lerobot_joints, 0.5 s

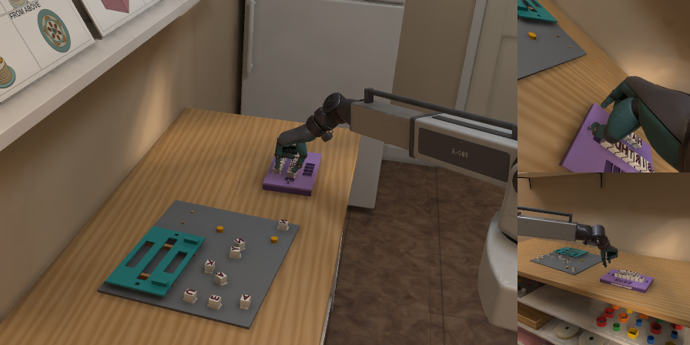R joints 39 80 217 39 -57 -66, 708 -387 886, 9 2 -100, 97 21 10, 16, tips 15 23 122, 15 72 123, 6 36 86, -9 31 77, -18 32 69. Torso joints 699. Base. Camera 182 1266 1753, 31 -83 -46, -93 -37 5
{"j1.pos": 38.7, "j2.pos": 79.7, "j3.pos": 217.0, "j4.pos": 38.8, "j5.pos": -56.5, "j6.pos": -66.4, "grip.pos": 17, "thumb_x.pos": 15.3, "thumb_y.pos": 22.8, "thumb_z.pos": 122.5, "index_x.pos": 15.4, "index_y.pos": 71.8, "index_z.pos": 123.2, "middle_x.pos": 6.1, "middle_y.pos": 36.2, "middle_z.pos": 85.9, "ring_x.pos": -8.6, "ring_y.pos": 31.4, "ring_z.pos": 76.7, "little_x.pos": -18.3, "little_y.pos": 32.5, "little_z.pos": 68.5, "t1.pos": 699.3, "forward.pos": 0.0, "left.pos": 0.0, "turn_left.pos": 0.0}

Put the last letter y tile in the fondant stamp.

{"j1.pos": 30.3, "j2.pos": 78.7, "j3.pos": 151.4, "j4.pos": 37.9, "j5.pos": -52.2, "j6.pos": -62.2, "grip.pos": 17, "thumb_x.pos": 15.7, "thumb_y.pos": 22.7, "thumb_z.pos": 122.5, "index_x.pos": 15.3, "index_y.pos": 72.5, "index_z.pos": 122.9, "middle_x.pos": 6.0, "middle_y.pos": 36.5, "middle_z.pos": 86.4, "ring_x.pos": -8.6, "ring_y.pos": 31.3, "ring_z.pos": 77.7, "little_x.pos": -17.5, "little_y.pos": 33.0, "little_z.pos": 69.4, "t1.pos": 699.3, "forward.pos": -0.1, "left.pos": -0.2, "turn_left.pos": 0.0}
